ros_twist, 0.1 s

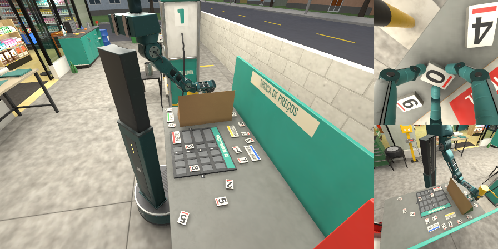R 575 -52 10, 0 0 -100, -48 -88 0, 43, tips 0 -29 152, 25 14 152, -28 16 152. Base. Camera -539 -822 819, 59 54 -60, 66 -75 -2

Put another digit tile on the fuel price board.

twist: {linear: {x: 0.001, y: 0.000, z: 0.074}, angular: {x: 0.00, y: 0.00, z: 0.00}}
gripper: {position: 0.028}
thumb: {thumb_x: 0.000, thumb_y: 0.000, thumb_z: 0.000}
index: {index_x: 0.000, index_y: 0.000, index_z: 0.000}
middle: {middle_x: 0.000, middle_y: 0.000, middle_z: 0.000}
cmd_vel: {linear: {x: 0.000, y: 0.000}, angular: {z: 0.00}}
